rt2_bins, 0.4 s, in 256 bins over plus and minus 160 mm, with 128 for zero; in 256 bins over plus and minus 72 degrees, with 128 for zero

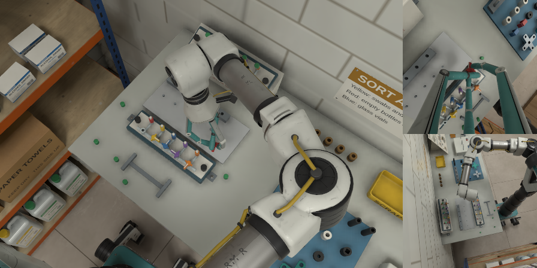R 507 -96 96, -4 -31 -95, -99 -14 9, 18, tips 0 22 186, 10 3 201, -13 3 200. Base. Camera 191 -249 1006, 32 20 -92, 54 -84 0

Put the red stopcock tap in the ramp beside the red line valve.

0 107 206 133 143 89 123 251 128 128 128 128 128 128 128 128 128 128 128 128
